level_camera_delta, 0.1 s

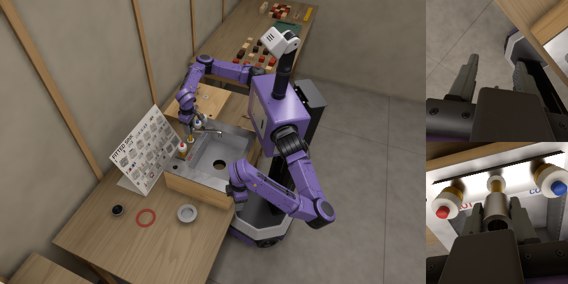R -120 1044 989, 4 100 -1, 43 0 90, 38. L 94 996 547, 0 100 0, -20 0 98, 51. Base. Camera 1323, 0 76 65, 100 0 0

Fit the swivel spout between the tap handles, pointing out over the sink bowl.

R500520501500500500462 L500500500 B500500500
